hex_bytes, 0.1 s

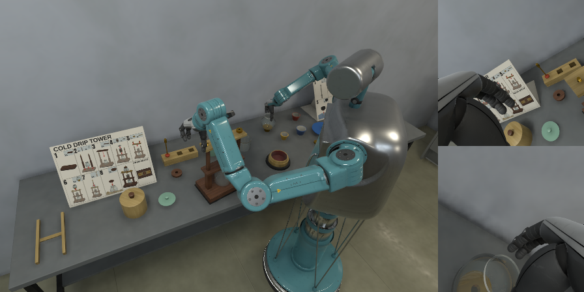R 328 981 1436, 0 100 0, -16 0 99, 77, tips 15 0 125, 21 93 126, 4 93 125. L -76 657 777, 1 100 0, 70 0 -72, 74, tips 15 -2 124, 21 -91 126, 4 -91 125. Base. Camera 1104, 1 65 76, 100 -2 0

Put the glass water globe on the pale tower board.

8017FE82C800800800327800800800800800800800800800800800800800800800390800800800800800800800800800800800800
